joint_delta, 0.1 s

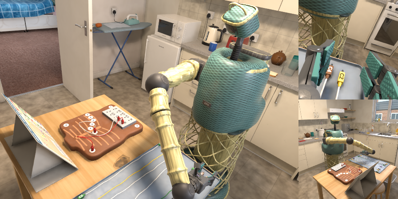R joints 100 -12 53 70 -2 -102 52, 520 269 79, -95 -10 -29, -11 99 0, 57. Torso joints 513. Base. Camera 1241 535 846, -61 -60 -51, -75 65 12

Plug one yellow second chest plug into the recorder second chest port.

R493498498496502495499500 B500500500
